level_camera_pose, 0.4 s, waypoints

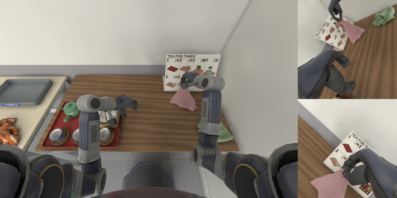R 218 516 475, -5 97 24, -18 -24 95, 0, tips 17 44 122, 24 57 125, 7 55 124, -10 43 56, -22 42 51. L -105 542 300, 8 99 7, -78 10 -62, 45, tips 15 -17 124, 24 -77 125, 6 -77 125, -10 -41 66, -21 -40 59. Base. Head 0 54. Camera 765, 0 82 58, 100 0 0
R555629369495597524482476595000t500500500i500500500m500500500r500500500l500500500 L474636325508599507422510438045t500500500i500500500m500500500r500500500l500500500 B500500500 E500500

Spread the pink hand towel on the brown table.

R545618363492595530478469592000t502521490i497487495m498489494
